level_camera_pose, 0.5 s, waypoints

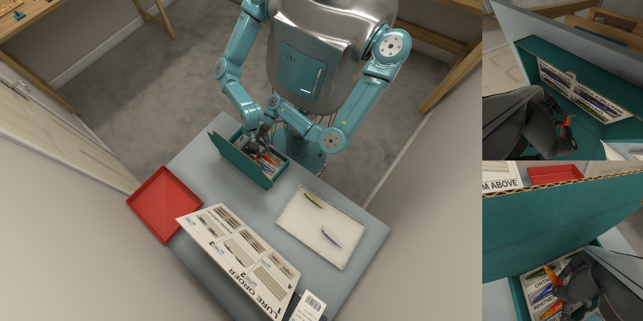R -31 893 406, 50 80 -34, -82 56 11, 4, tips 15 34 124, 16 62 126, 6 44 67. L -20 909 423, 0 29 -96, 84 -52 -16, 15, tips 17 -26 107, 18 -68 108, 6 -43 74. Base. Camera 1005, -10 91 40, 99 11 0
R492723352550580466418556511004t500500500i500500500m500500500 L495727356500529404584448484015t500500500i500500500m500500500 B500500500

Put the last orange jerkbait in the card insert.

R492718353549581469415553506000t500506498i501493498 L501723367501542409586454479015m500500501
